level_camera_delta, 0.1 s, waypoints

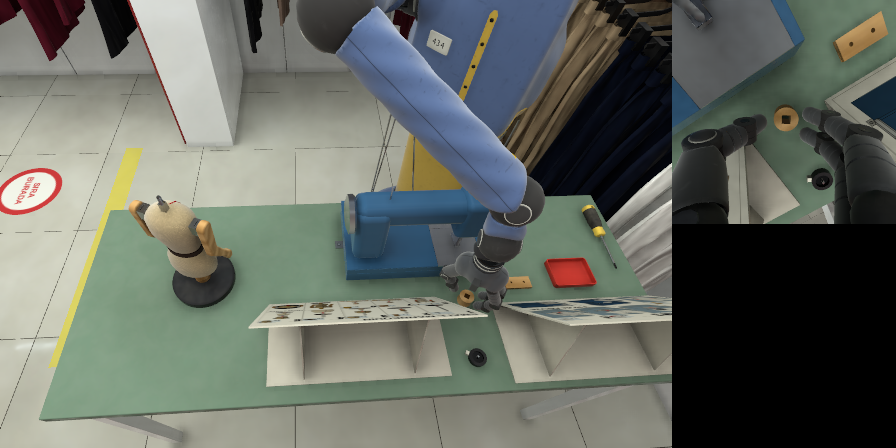R 348 856 394, 10 99 6, 85 -5 -53, 45, tips 0 -34 176, 15 33 178, -15 33 178. Base. Camera 904, 2 82 57, 100 -3 0

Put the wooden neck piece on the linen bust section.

R502518501499500500500t500502500i500500500m500501500
